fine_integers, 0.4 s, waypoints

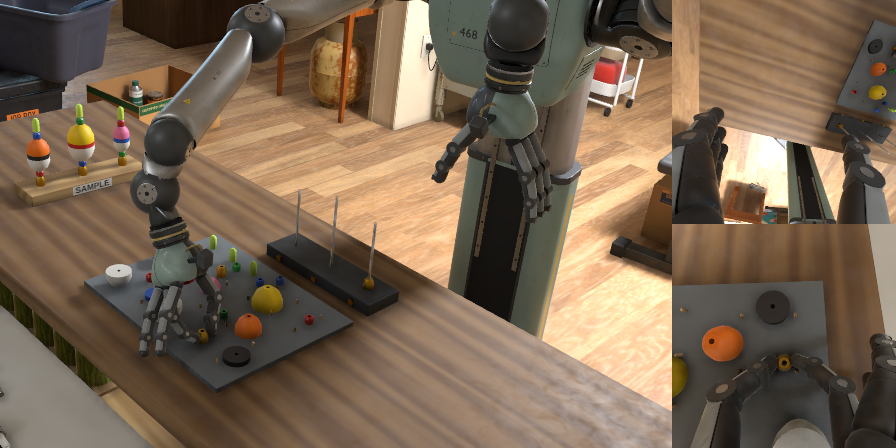R 695 -181 29, 7 48 -87, 99 -14 0, 13, tips 0 -16 146, 23 94 136, 0 15 147, -23 94 136. L 527 189 346, 0 0 -100, 0 -100 0, 126, tips 0 76 145, 23 -74 147, 0 -74 147, -23 -74 147. Base. Camera 1559 603 844, -75 -47 -46, -57 82 8
69468,-18060,2856,-20779,-18093,-5445,1324,0,-1608,14553,2303,9433,13556,0,1486,14689,-2303,9436,13553,52712,18939,34555,-31414,-1,44,12610,0,7574,14486,2303,-7405,14655,0,-7405,14655,-2303,-7405,14655,0,0,0

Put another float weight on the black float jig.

69483,-18054,3527,-20780,-18088,-5448,58,0,-955,14363,2303,8669,14074,0,535,14425,-2303,8672,14071,52737,18904,34612,-31419,0,27,12610,0,7574,14486,2303,-7405,14655,0,-7405,14655,-2303,-7405,14655,41,30,4
